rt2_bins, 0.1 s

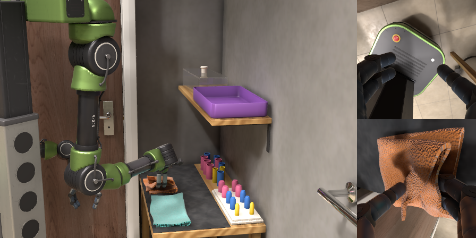R 484 -135 783, 33 35 -88, -60 -64 -48, 26, tips 0 -22 146, 12 20 147, -12 20 147. L 258 60 703, 0 0 -100, 45 -89 0, 56, tips 0 37 145, 12 -36 147, -12 -36 146. Base. Camera -868 -1265 1480, 77 59 -24, 61 -79 0

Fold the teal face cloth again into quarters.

0 127 127 128 124 132 128 196 128 127 128 128 129 128 128 129 128 128 128 128 128 128 128 143 128 128 128 128 128 128 128 128 128 128 128 128
